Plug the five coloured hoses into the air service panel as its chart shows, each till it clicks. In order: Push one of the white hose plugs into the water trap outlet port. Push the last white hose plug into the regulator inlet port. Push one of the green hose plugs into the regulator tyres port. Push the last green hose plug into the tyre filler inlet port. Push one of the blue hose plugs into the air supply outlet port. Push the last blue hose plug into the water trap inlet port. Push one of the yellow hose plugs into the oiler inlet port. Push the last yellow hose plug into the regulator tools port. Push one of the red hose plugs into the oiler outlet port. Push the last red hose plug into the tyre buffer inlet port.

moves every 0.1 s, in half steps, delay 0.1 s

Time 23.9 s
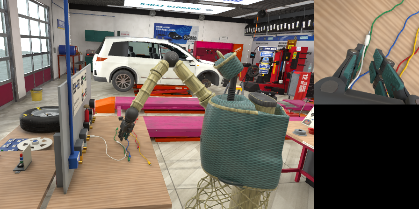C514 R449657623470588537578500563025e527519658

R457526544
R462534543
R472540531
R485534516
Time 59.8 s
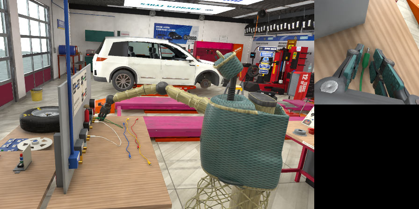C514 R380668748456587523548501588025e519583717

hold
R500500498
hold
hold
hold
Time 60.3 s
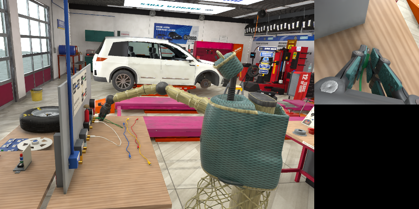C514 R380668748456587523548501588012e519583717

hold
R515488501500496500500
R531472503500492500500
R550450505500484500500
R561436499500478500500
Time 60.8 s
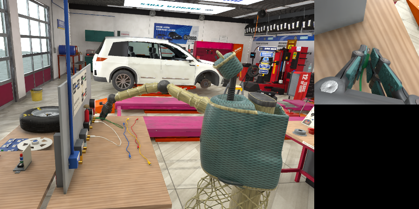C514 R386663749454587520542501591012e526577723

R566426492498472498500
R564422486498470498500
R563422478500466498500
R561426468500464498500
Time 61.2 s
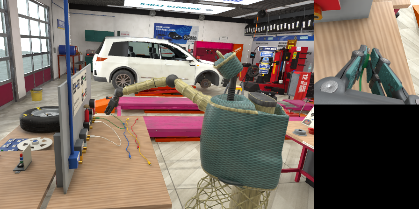C514 R399647746451586510521501598012e544566736

R550442448498464498500e561478534
R534464431498464498500e539486520
R495490429500466498500e498510502
R463510443500468500500e462528488
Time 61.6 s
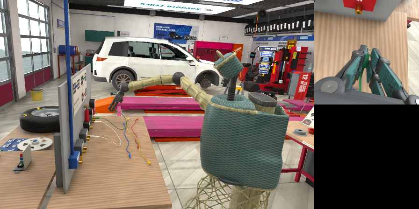C514 R406638734450586497495501600012e552564741

R453520465500478500500e455530483
R464514483500486500500
R482502494
R493498495
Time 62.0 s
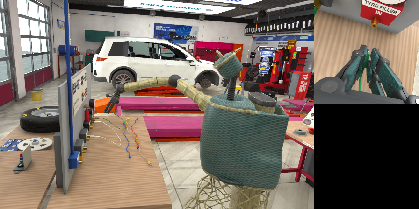C514 R398642729451587491484501599012e545569738

hold
hold
hold
hold
hold
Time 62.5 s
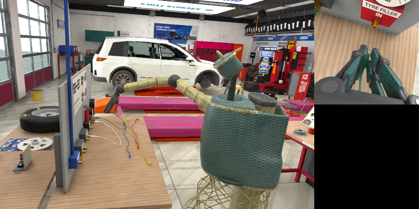C514 R398642729451587491484501599012e545569738

hold
R500496500
hold
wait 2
R485500495500498500500
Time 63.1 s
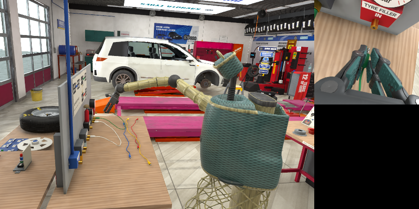C514 R398641729451587491484501599012e545569738

R468500493
R451502490
R445500492
R455498491
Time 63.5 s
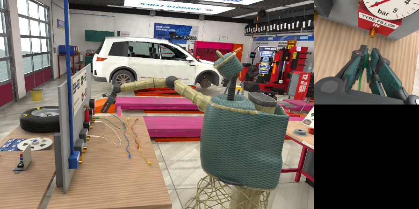C514 R389642728451587490483501598012e536573732

R468496493
R481498496
R487496497
R493498497
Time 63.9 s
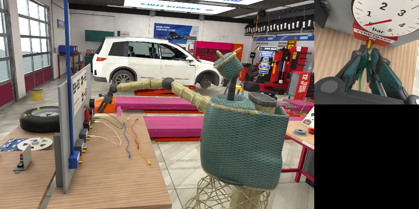C514 R384642727451587491483501599012e531575728

hold
hold
R491498496501498504500
R485498495
R482498494499500506500
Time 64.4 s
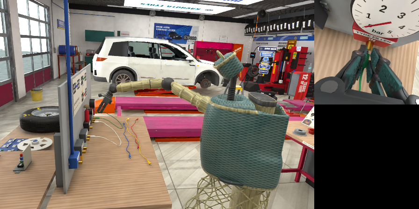C514 R383642727451587490482501598012e530575727

R479498490
R477496491500500508500
R471496488
R473498488
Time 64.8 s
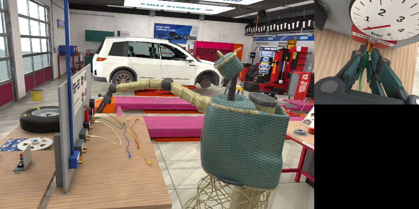C514 R382642727450586490482501598013e529576726

hold
hold
R492496492499500504500
R494496493498500502500
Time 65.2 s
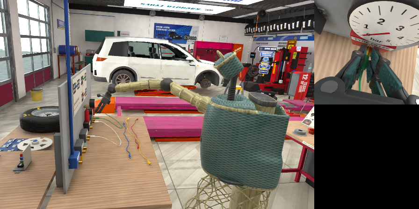C514 R380642726450586491483500598012e528576725

R499496496500500500500
R503496497500500498500
R503496497
hold
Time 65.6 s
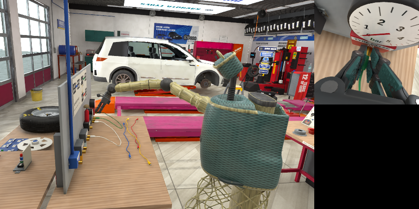C514 R380642726451586491483500598012e528576726

hold
R502498498500500500500 B500500500
hold
hold
hold
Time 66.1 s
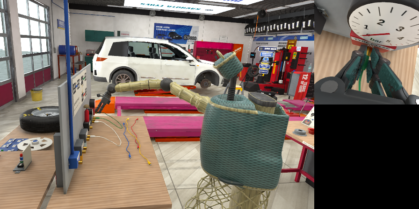C514 R380642726450586491483500599012e528576726

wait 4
R502498500500500500513
hold
hold
R500498498
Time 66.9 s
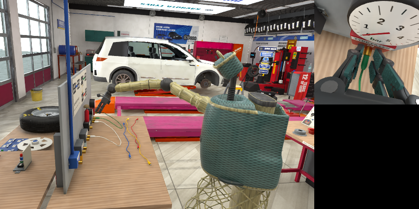C514 R380642726450586491483500599025e528576726

R502494500
R516480500500496500500
R537468502500490500500
R566464502500482498500
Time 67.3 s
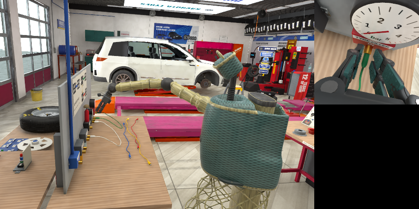C514 R384638727451586490480500598025e532574729

R587472495500472498500
R592482470498466498500
R585492440498462498500
R569502413500462498500
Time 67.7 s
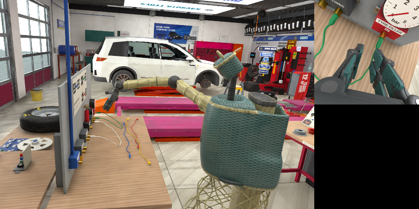C514 R402634721454586478458500591025e548571741

R556508402501464496500
R553512396499466496500
R551510395500466498500
R551510395500466498500
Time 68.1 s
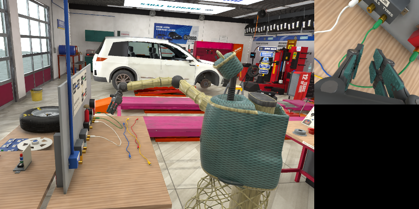C514 R414636700462587469437500577025e553571744

R549508395500466498500
R551510397500466498500
R551510395500464498500
R551510397500466498500
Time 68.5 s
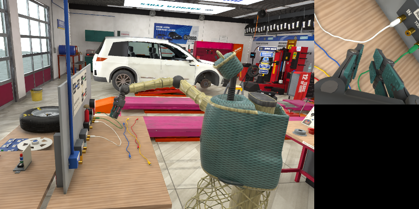C514 R425638679471587461420499559025e553572744

R551512395500466498500e485494489
R549510397500466498500
R551508397500466498500
R551510397500466498500
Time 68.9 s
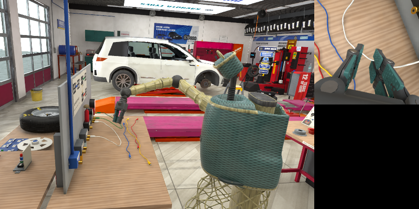C514 R436640657482588456407500538025e549571742

R551510397500466498500
R549510399500466498500
R549510399500468500500
R549514399500468500500
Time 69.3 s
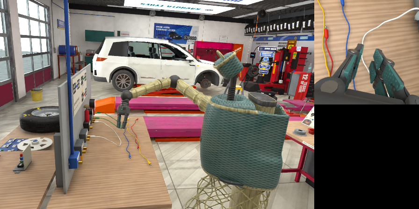C514 R447642635493588453401500514025e543570737

R548518401500466500500
R548530401500466498500
R545538408500468498500
R543546415500468500500
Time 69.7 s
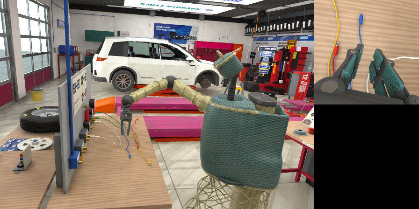C514 R457648614505588454401500489025e533572728

R537550426500472500500
R529542446500480500500
R517526467500486500500
R509512486
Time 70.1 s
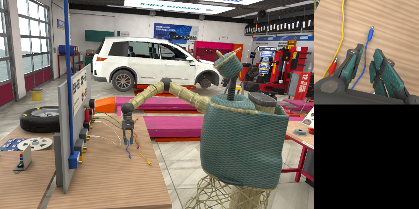C514 R464657602512589456404500473025e525575722

hold
hold
hold
hold
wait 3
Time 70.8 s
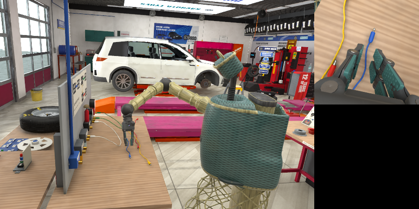C514 R464658602513589455404500472025e525576722

R503504485500502500500
R507508468498504500500
R513512446498506500500
R516516433498508502500e473486459
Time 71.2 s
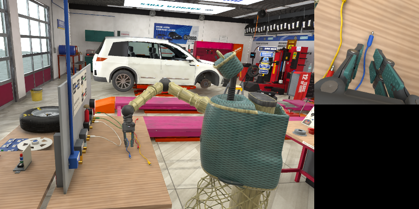C514 R465659595512588454403500475025e522575718

R514528435498508502500e473488459
R512536450
R507532474
R502524491
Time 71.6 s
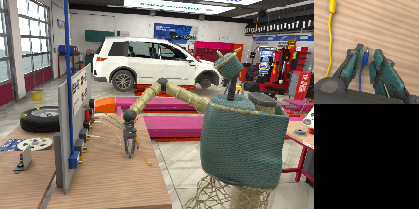C514 R468666585509588454402499478025e517575711

R500512500
R500504500
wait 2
R500502498500502500475
hold
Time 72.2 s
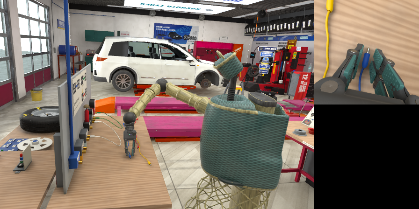C514 R468667584509588453402499479025e516575711

R500502498500500500500
R500500500
hold
hold
hold
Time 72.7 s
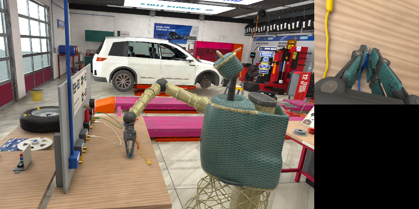C514 R468667584509588453402499479012e516575711

hold
R500480498500506500500
R499460494500512500500
R493448479500522500500
R486446464500530500500
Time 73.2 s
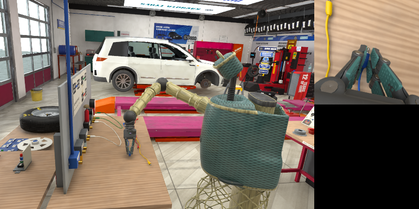C514 R468662584506588453401499485012e518570710

R481450453500534500500
R481454449500536502500
R480456447500538502500
R478460447500538500500e501418428
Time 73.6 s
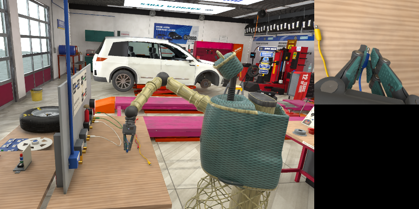C514 R464652574494588453401499511012e517555699

R477466444500536500500
R477470442500538502500
R476476440500538502500
R476480438498538502500
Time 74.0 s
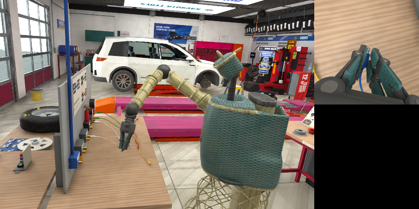C514 R459645561482588456408499538012e518538680

R474486436498538500500e512428379
R474488436500538500500
R476488436500538502500
R475490434500536502500
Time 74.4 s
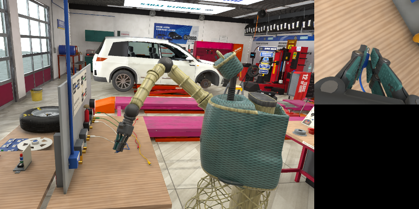C514 R454642547471588463422500562012e521524653

R476490436500536502500
R476490436500538502500
R475488434498538502500e532474368
R475490434498538502500e530486377
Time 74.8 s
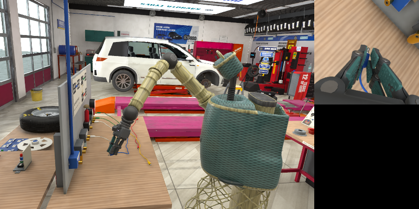C514 R449640533461588472442500581012e526518626

R471494441498538500500e525500388
R464498449500536500500e507518410
R455504461500534502500e482536447
R449512474498532502500e465546471
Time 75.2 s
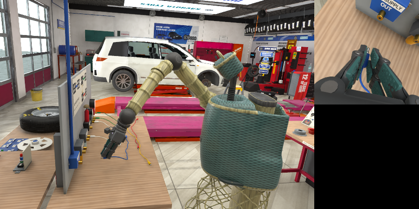C514 R442640521456588484466500594012e527522608

R456514487498524502500e468540486
R472508494500516502500e479528490
R487504497
R496500499500502500500
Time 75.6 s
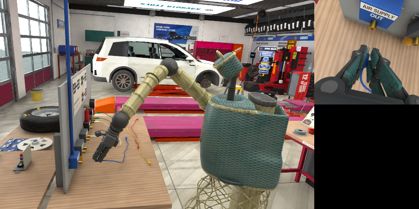C514 R434642518453588491482500598012e522528605

hold
hold
hold
hold
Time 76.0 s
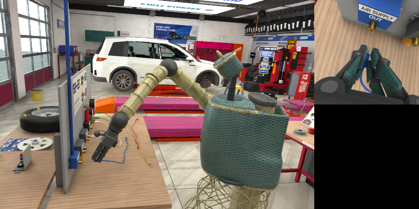C514 R434642518453588491482501598012e522529606

R487502497e484518510
R472506492500502500500e467536516
R459508489e463544510
R456506485e465546508
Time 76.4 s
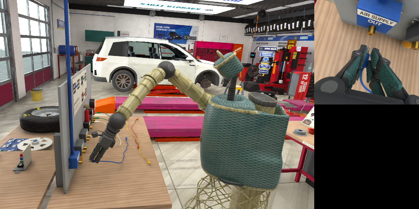C514 R428643516453588491483501599012e516535608

R464502487e469542509
R474500493e478530511
R481500498e487518507
R487498499e494510501
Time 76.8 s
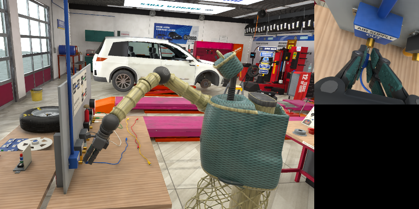C514 R422644515453588491483501599012e511542610

Re498504498
hold
hold
R491500498498500502500
R485500499499500504500
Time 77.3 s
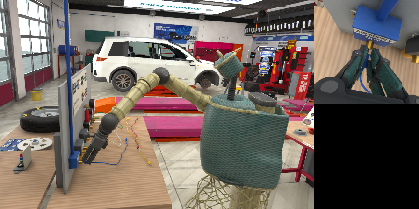C514 R421644515453588491483501599012e511543609

R484500500499500504500
R482498500499500504500
R477498499497502507500
R475498499
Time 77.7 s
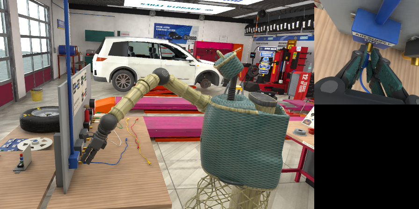C514 R419643514452587491483501599012e510544609

R480500500
R482500500
R482500500499500506500
hold
R484500500
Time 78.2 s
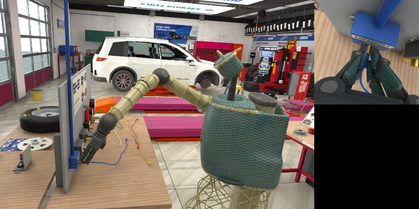C514 R419643514452587491483501599012e510544609

R488500501499500504500
R494500501500500502500
R500500500500500500500
R504500501500500498500
hold
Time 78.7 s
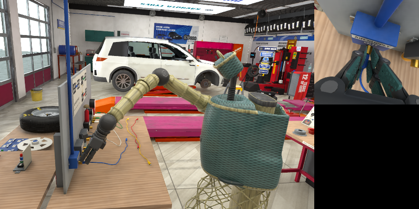C514 R419643514452587491483501599012e510544609

R504500501
hold
hold
R500498500500500500500
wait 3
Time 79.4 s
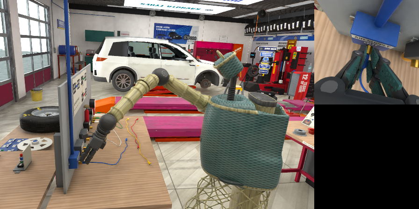C514 R419643514452587491483501599012e510544609

R502500500500500500513
hold
hold
hold
R506494501500502500500
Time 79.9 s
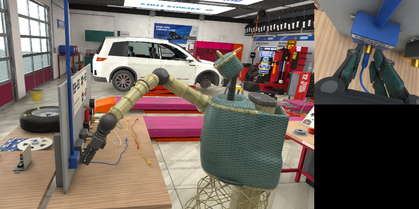C514 R419643514452587491483501599025e510544609

R519480504502504500500
R541468507502510498500
R565466516500522498500
R579474532500532500500
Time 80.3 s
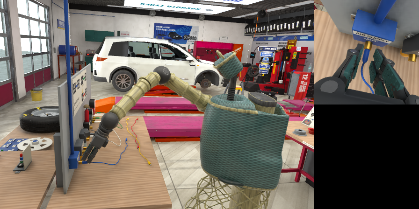C514 R425639516453588494489501599025e515536609

R573484552500538500500
R557492571500540500500e549440499
R537500592502538498500e539452512
R525506605502538498500
